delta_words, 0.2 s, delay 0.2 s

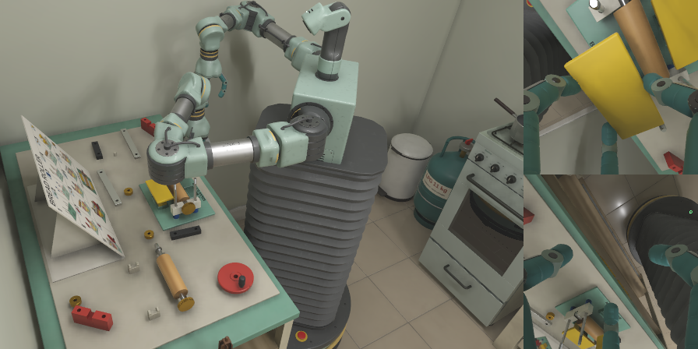R -117 805 1406, -1 100 1, 85 2 -52, 84, tips 0 -50 147, 43 25 147, -43 25 147. L -130 857 1116, 0 100 -1, -87 0 -49, 65, tips 0 43 147, 34 -21 147, -33 -21 147. Base. Camera 1847, 6 63 77, 100 -9 0

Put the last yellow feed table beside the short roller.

R right 0 tipaway 0 open 1t500500500i500501500m500500500 L down 31 ccw 1 close 15t500479495i493515497m507514497 B500500500
